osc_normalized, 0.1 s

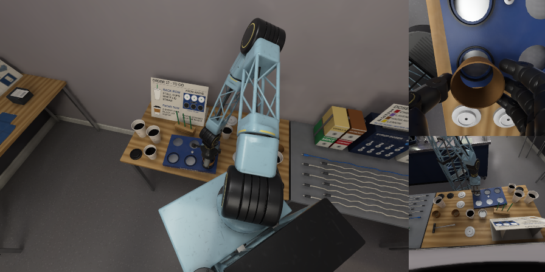R 429 -108 111, 2 -2 -100, 71 -71 3, 69, tips 0 -47 176, 30 42 178, 0 46 178, -30 42 178. Base. Camera 0 168 1177, 47 -26 -84, -49 -87 0

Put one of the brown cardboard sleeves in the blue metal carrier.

[0.001, 0.006, -0.053, 0.000, 0.000, 0.000, 0.28, 0.000, 0.000, 0.000, 0.000, 0.000, 0.000, 0.000, 0.000, 0.000, 0.000, 0.000, 0.000, 0.000, 0.000, 0.000]
